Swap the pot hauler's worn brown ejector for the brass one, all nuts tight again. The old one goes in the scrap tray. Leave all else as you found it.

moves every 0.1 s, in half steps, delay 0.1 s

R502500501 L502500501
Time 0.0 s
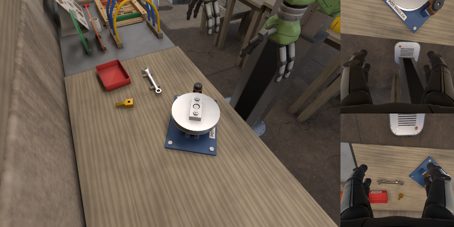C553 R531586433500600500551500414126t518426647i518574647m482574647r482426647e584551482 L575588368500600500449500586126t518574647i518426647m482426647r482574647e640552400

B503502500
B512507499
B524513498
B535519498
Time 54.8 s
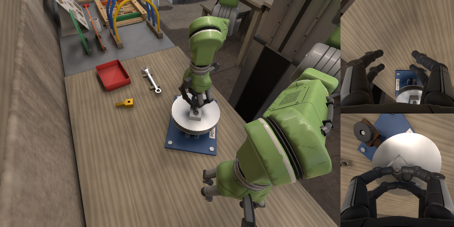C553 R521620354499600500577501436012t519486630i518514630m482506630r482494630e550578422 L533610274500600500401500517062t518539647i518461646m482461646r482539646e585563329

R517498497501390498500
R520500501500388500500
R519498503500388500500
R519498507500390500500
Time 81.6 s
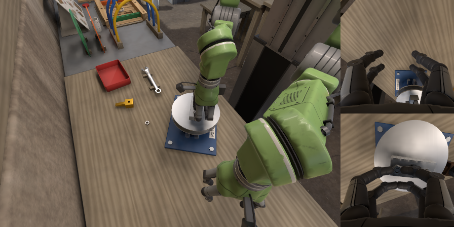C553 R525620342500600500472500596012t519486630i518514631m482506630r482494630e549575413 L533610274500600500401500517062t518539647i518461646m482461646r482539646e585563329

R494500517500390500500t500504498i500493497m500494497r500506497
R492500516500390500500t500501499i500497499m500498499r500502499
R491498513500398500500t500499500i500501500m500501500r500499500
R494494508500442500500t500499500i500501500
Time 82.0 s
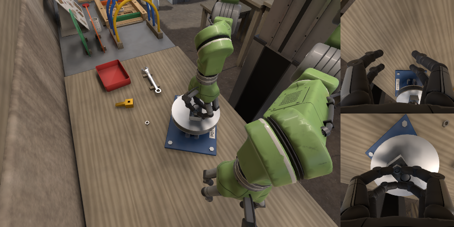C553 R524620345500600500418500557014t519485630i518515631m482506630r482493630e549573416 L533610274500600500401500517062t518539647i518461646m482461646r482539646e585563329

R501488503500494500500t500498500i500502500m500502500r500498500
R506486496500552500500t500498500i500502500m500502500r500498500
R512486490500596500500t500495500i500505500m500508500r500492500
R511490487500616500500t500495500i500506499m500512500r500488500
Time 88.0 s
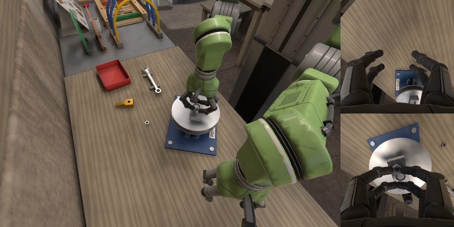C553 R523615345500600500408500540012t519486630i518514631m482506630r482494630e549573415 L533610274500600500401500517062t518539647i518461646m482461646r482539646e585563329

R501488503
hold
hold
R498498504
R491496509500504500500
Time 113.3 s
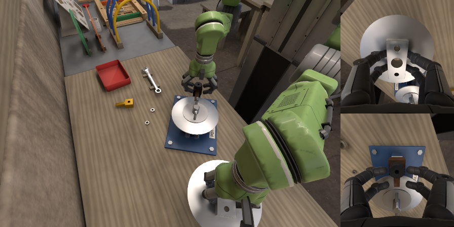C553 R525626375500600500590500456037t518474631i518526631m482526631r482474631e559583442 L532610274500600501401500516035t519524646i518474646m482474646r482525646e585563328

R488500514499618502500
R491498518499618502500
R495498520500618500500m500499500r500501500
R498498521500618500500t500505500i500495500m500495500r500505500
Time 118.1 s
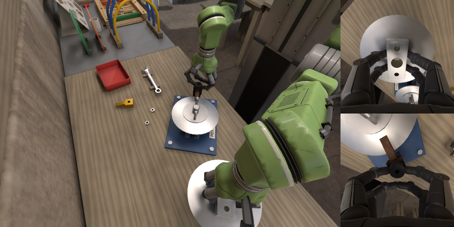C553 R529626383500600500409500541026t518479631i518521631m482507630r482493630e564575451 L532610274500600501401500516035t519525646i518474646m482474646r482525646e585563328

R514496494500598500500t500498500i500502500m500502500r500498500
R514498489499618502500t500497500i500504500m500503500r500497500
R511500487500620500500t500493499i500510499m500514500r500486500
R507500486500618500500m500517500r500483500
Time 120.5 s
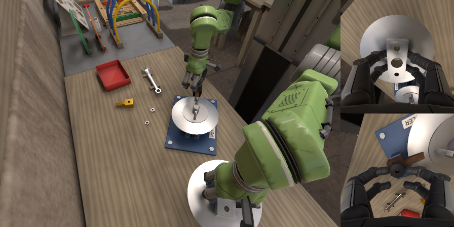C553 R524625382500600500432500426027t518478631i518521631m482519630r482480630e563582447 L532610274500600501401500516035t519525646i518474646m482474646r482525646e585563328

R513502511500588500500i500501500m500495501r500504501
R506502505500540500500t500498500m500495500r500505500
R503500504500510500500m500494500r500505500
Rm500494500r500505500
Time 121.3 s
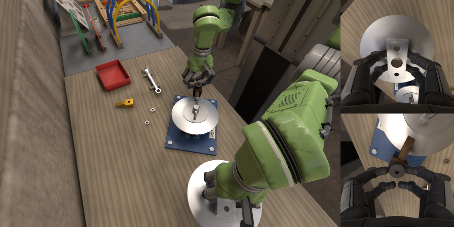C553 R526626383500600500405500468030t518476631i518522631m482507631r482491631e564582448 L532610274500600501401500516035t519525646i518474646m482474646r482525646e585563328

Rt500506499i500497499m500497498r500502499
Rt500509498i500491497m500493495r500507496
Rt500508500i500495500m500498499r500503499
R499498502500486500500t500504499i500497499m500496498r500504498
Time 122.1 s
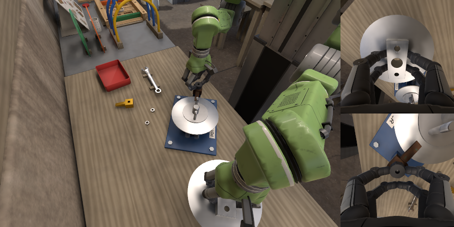C553 R524626382500600500440500420024t518481631i518521630m482505630r482493630e563582446 L532610274500600501401500516035t519525646i518474646m482474646r482525646e585563328

R495498484499380502500
R499498484499380502500
R504498484500380500500
R508498484500382500500
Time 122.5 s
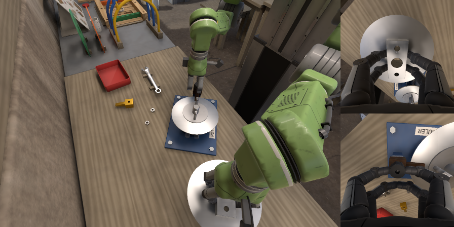C553 R523626378499600500524501403024t518481631i518521630m482505630r482493630e561582443 L532610274500600501401500516035t519525646i518474646m482474646r482525646e585563328

R512498486498380499500
R514498489500380500500
R518498491500380500500
R520498496500382500500
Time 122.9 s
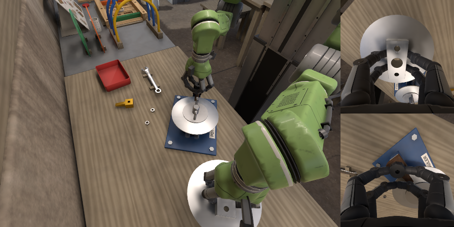C553 R525626375499600500585501447024t518481631i518521630m482505630r482493630e560581442 L532610274500600501401500516035t519525646i518474646m482474646r482525646e585563328

R521498499500382500500
R521498504500382500500
R521498508500382500500
R519498512500382500500
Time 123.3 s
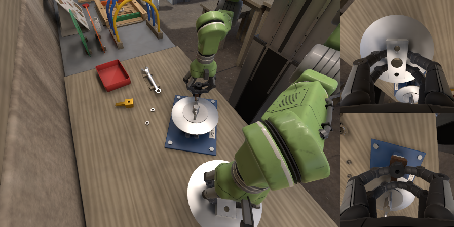C553 R529625375500600500591500541023t518481631i518521630m482505630r482493630e560579444 L532610274500600501401500516035t519525646i518474646m482474646r482525646e585563328

R516500517500380500500
R512500520501380498500
R508500520500382500500
R504498522500382500500
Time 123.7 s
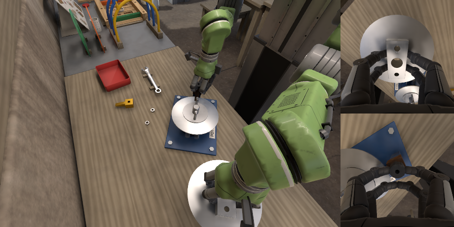C553 R532625377500600500536500593023t518481631i518520630m482505630r482493630e561577448 L532610274500600501401500516035t519525646i518474646m482474646r482525646e585563328

R502498523500382500500
R498500521500382500500
R493500519500382500500e509494509
R489498517500380500500e509496504
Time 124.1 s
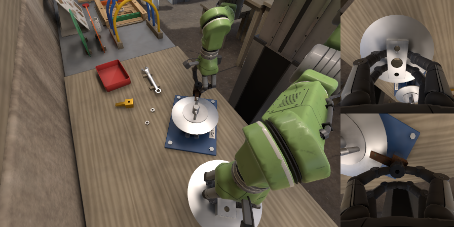C553 R531625381500600500452500588023t518481631i518520630m482505630r482493630e563575451 L532610274500600501401500516035t519525646i518474646m482474646r482525646e585563328

R486498515500380500500
R486496511500396500500
R492492507500440500500
R498486504
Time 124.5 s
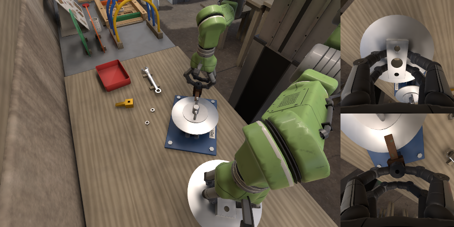C553 R529625383500600500404500528023t518481631i518520630m482505630r482493630e564573451 L532610274500600501401500516035t519525646i518474646m482474646r482525646e585563328

R501480503
R501476503
R501478503
R503484504500500500500
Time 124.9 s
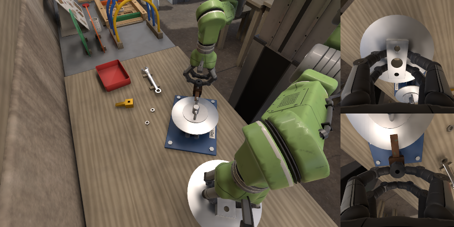C553 R528620384500600500403500525023t518481631i518520630m482505630r482493630e564572451 L532610274500600501401500516035t519525646i518474646m482474646r482525646e585563328

hold
hold
R501498503
hold
R498498504
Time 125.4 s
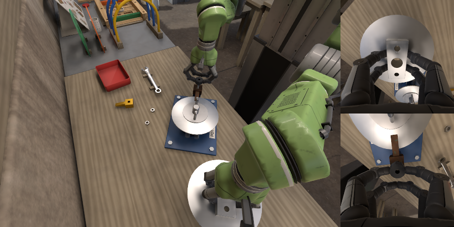C553 R528619384500600500403500524023t518481631i518520630m482505630r482493630e564572450 L532610274500600501401500516035t519525646i518474646m482474646r482525646e585563328

R488496505500504500500
R470494507500512500500
R442492509499522502500e499494470 Le498500499
R417496514499530502500
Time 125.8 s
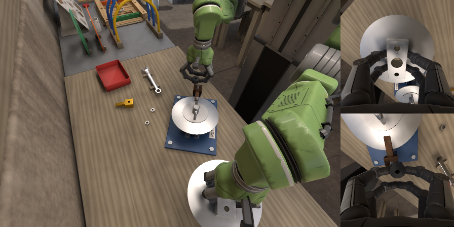C553 R521618385500600500406500533023t518481631i518520630m482505630r482493630e564572447 L532610274500600501401500516035t519525646i518474646m482474646r482525646e585563328

R400508517500534500500
R393522518500538500500
R394536519499538502500
R397548518501536503500
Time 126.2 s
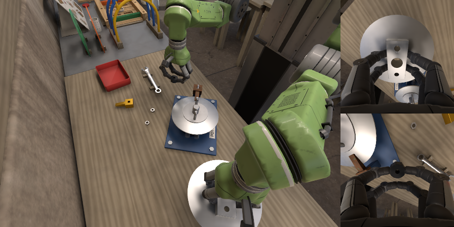C553 R497624388501600500419501559023t518481631i518520630m482505630r482493630e558573436 L532610274500600501401500516035t519525646i518474646m482474646r482525646e585563328

R399554519501536503500
R400556517501536503500
R402558518499534502500
R406558518498534504500
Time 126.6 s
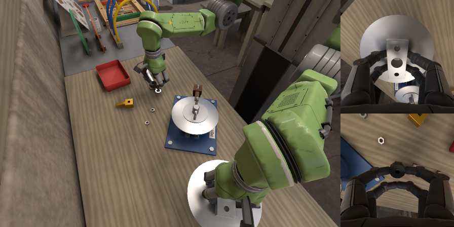C553 R475637392501600500437501578023t518481631i518520630m482505630r482493630e545576428 L532610274500600501401500516035t519525646i518474646m482474646r482525646e585563328

R421558514500528504500
R442558509501520503500
R468556506499512502500
R487548503498506504500
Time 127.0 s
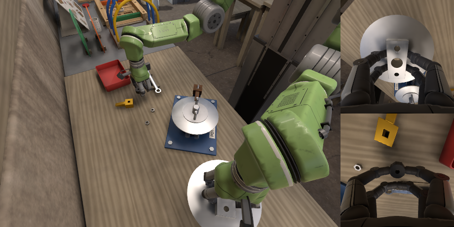C553 R464648393501600500448500585023t518481631i518520630m482505630r482493630e534576425 L532610274500600501401500516035t519525646i518474646m482474646r482525646e585563328

R499536502
R504524500t500506497i500492497m500492495r500508495
R504514502t500501499i500498499m500498499r500502499
R502508501t500499500i500501500m500501500r500499500
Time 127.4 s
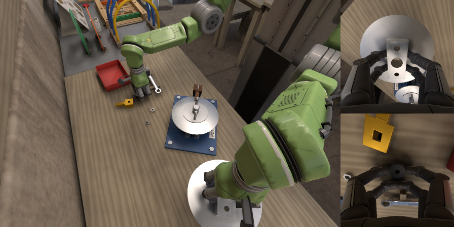C553 R464654393500600500449500586024t518481631i518521631m482505631r482493630e534576424 L532610274500600501401500516035t519525646i518474646m482474646r482525646e585563328

Rt500498500i500501500r500499500
Rt500498500i500501500m500502500r500498500
Rt500498500i500502500m500502500r500498500
Rt500494500i500507500m500509500r500491500
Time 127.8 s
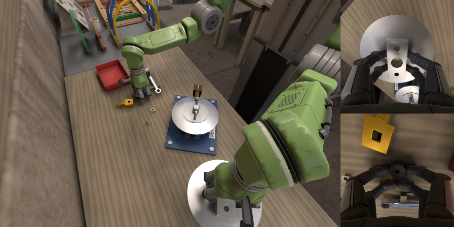C553 R464654393500600500449500586029t518478631i518523631m482507631r482491631e534576424 L532610274500600501401500516035t519525646i518474646m482474646r482525646e585563328

R501498503t500491501i500510501m500519500r500483500
Rt500495501i500507500
Rt500500499i500502500r500490500
Rt500502499i500498499
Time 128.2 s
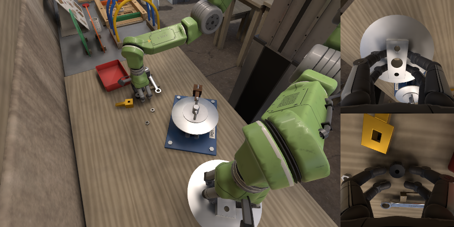C553 R464654393500600500449500586043t518472631i518531631m482525631r482475631e534576424 L532610274500600501401500516035t519525646i518474646m482474646r482525646e585563328

Ri500497500
Ri500496500
R502496501i500497500
R502492501
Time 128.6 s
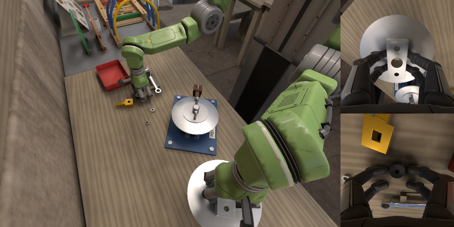C553 R464654393500600500449500586038t518473631i518527631m482526631r482474631e534576424 L532610274500600501401500516035t519525646i518474646m482474646r482525646e585563328

R501484503
R501472503
R506458501500504500500t500496500i500504500m500504500r500496500
R519448498500516500500t500495500i500505500m500506500r500494500
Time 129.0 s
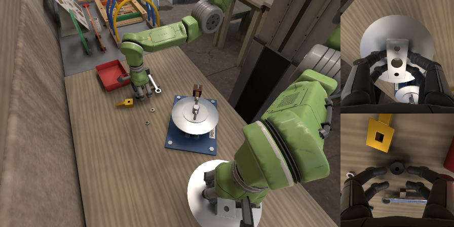C553 R465647393499600500451500587042t518471631i518528631m482528631r482472631e535576425 L532610274500600501401500516035t519525646i518474646m482474646r482525646e585563328

R536442491500536500500
R562438484501564498500
R585436478501588498500
R598436473498602499500
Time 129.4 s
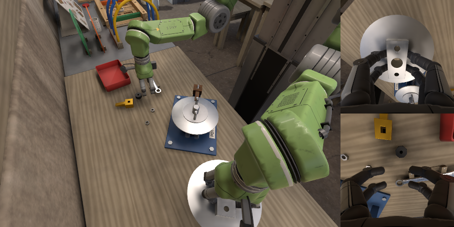C553 R479634389499600500500500600048t518468631i518532631m482532631r482468631e544577428 L532610274500600501401500516035t519525646i518474646m482474646r482525646e585563328

R604438472498606499500e553508524 Lt500464482i501553464m501553464r501449467
R606440472499608497500e542506523
R606440471499610497500
R606442471499610497500
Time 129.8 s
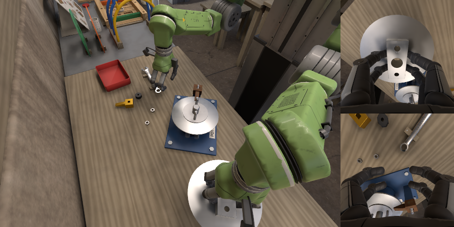C553 R498622383498600500564501577048t518468631i518532631m482532631r482468631e555578434 L532610274500600501401500516035t519525646i518474646m482474646r482525646e585564328

R606448472499608497500
R603460473499608497500e513486522 Le498500499
R596474474499600497500
R580500480500580496500
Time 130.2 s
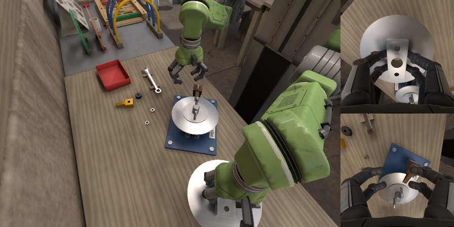C553 R519613377498600500599502511048t518468631i518532631m482532631r482468631e559576439 L532610274500600501401500516035t519525646i518474646m482474646r482525646e584564328

R556520486500556496500
R528526494499530497500
R510522498498512499500
hold
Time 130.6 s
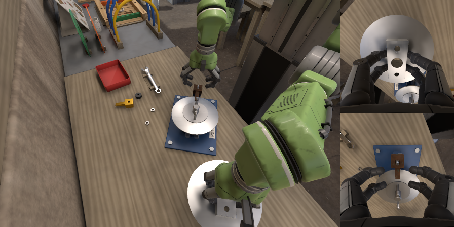C553 R527618374499600500599500483048t518468631i518532631m482532631r482468631e559578441 L532610274500600501401500516035t519525646i518474646m482474646r482525646e584564328

R503502504
hold
hold
Re500482500
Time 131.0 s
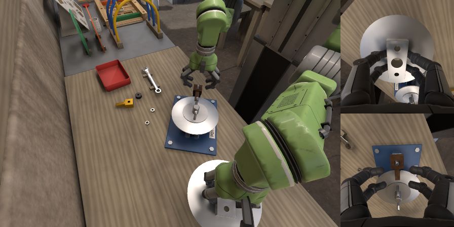C553 R527618375500600500599500484048t518468631i518532631m482532631r482468631e559579441 L532610274500600501401500516035t519525646i518474646m482474646r482525646e584564328

Re500482500
Re500484500
R501498503500500500500
hold
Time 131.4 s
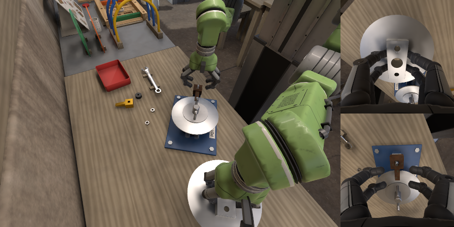C553 R527618375500600500599500484048t518468631i518532631m482532631r482468631e559578441 L532610274500600501401500516035t519525646i518474646m482474646r482525646e584564328

hold
R501510503e499516497 Le498510499
R501522503
R501532503
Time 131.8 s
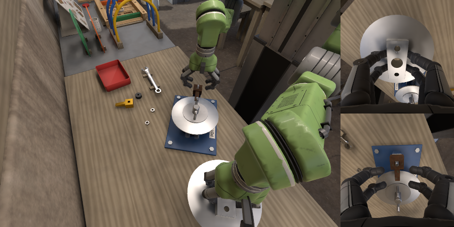C553 R527621375500600500599500484048t518468631i518532631m482532631r482468631e559580441 L532610274500600501401500516035t519525646i518474646m482474646r482525646e584566328

R501536503t500502500i500498500m500497500r500503500
R500540504t500504500i500496500m500495500r500505500
R501536503t500504500
R503528504t500506500i500495500m500495500r500505500
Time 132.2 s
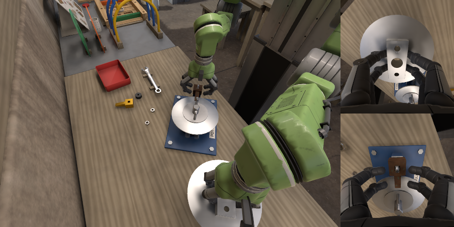C553 R526629375500600500599500484041t518471631i518529631m482528631r482472631e560582443 L532610274500600501401500516035t519525646i518474646m482474646r482525646e584565328

R501520503t500505500i500495500m500495500r500505500
Ri500495500m500495500r500505500
Rt500499500i500495500m500495500r500505500
Rt500497500i500500499m500495500r500505500
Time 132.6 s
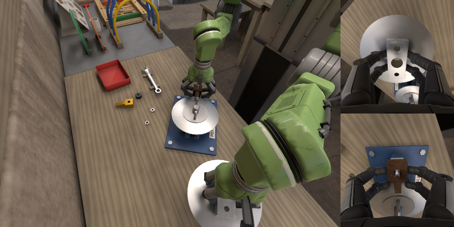C553 R527631375500600500599500484034t518475631i518524631m482522631r482478631e560582443 L532610274500600501401500516035t519525646i518474646m482474646r482525646e584565328

Ri500500499m500495500r500505500
Rm500495500r500505500
Rm500495500r500505500
Rm500495500r500505500
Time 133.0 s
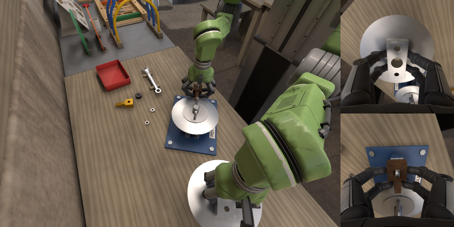C553 R526632375500600500599500484037t518473631i518525631m482517631r482483631e560582443 L532610274500600501401500516035t519525646i518474646m482474646r482525646e584565328

Rm500495500r500505500
Rm500499500r500505500
Rt500506499i500495498m500495497r500505497
R503492504t500512496i500487494m500487492r500512492
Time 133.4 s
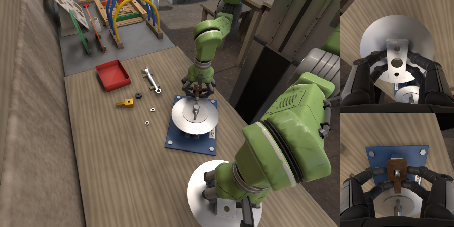C553 R527631375500600500599500484033t518476630i518524630m482515631r482487631e560582443 L532610274500600501401500516035t519525646i518474646m482474646r482525646e584565328

R503484504t500515493i500480490m500480487r500518487
R501470503t500514493i500479489m500480487r500519487
R501460503i500480490
R501456503
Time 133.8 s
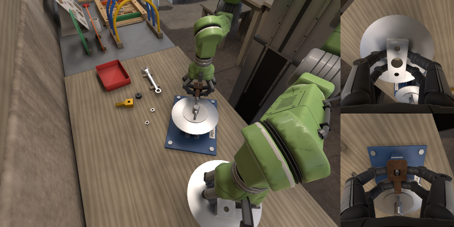C553 R526625375500600500599500484030t519477630i518523630m482514630r482487630e560581443 L532610274500600501401500516035t519525646i518474646m482474646r482525646e584565328

R503458504
R502466501
R502476501
R501488503
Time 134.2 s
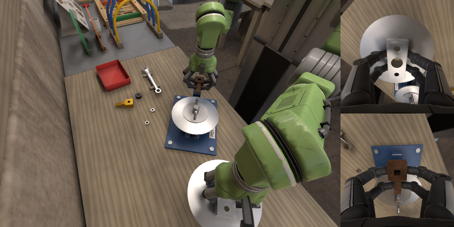C553 R527619375500600500599500484030t519477630i518523630m482514630r482487630e559580441 L532610274500600501401500516035t519525646i518474646m482474646r482525646e584565328

R501494503
hold
hold
R500486504
R496474504
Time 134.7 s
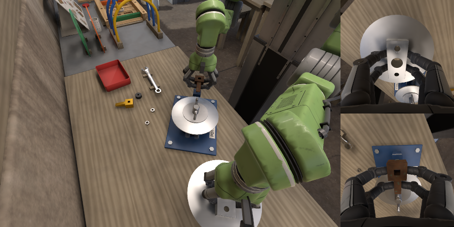C553 R526618375500600500599500484030t519477630i518523630m482514630r482487630e559580441 L532610274500600501401500516035t519525646i518474646m482474646r482525646e584565328

R479468514500506500500
R459472524500512500500
R432490537500518500500
R409508548503524499500
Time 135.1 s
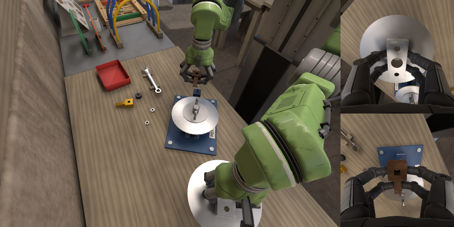C553 R518613379500600500597500476030t519477630i518523630m482514630r482487630e559578439 L532610274500600501401500516035t519525646i518474646m482474646r482525646e584565328

R397520553503526499500
R394526554502526501500
R393528556502528501500 Li501553464m501552464r501449466
R396526555502528501500 Li501553464m501552464r501449466
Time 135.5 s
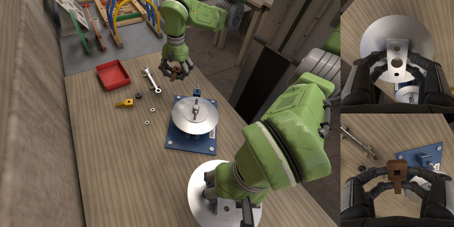C553 R495619390502600501590498457030t519477630i518523630m482514630r482487630e554579433 L532610274500600501401500516035t519525646i518474646m482474646r482525646e584565328

R394526554501528503500 Li501553464m501552465r501449467
R394528554503528504500
R393526556504528502500
R394526554502528501500
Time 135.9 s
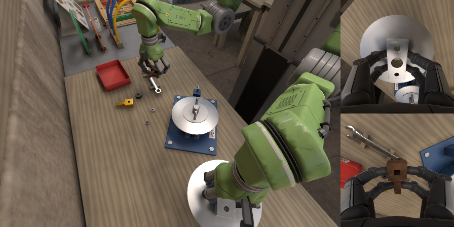C553 R475625400502600501581499442030t519477630i518523630m482514630r482487630e541580429 L532610274500600501401500516035t519525646i518474646m482474646r482525646e584565328

R394526554501528503500
R394526554501526503500
R394524554503526504500m500481489r500519489
R394524554503528504500
